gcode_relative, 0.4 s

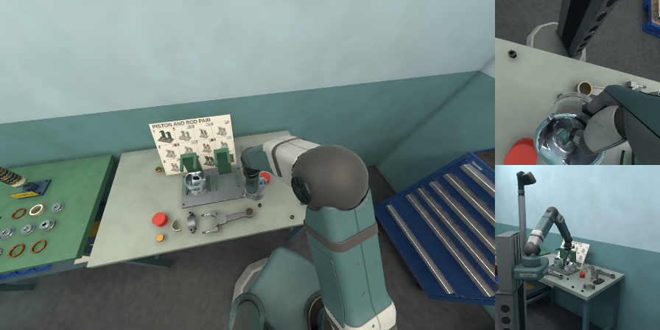R 313 432 147, 57 19 -80, -76 -26 -60, 0, tips 16 45 121, 20 53 125, 5 46 124. Base. Head 40 55. Camera -4 220 841, 44 37 -82, 64 -77 0

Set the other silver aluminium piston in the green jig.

G91 G1 X-48.7 Y80.7 Z-2.6 A-0.3 B0.2 C22.4 S0.0
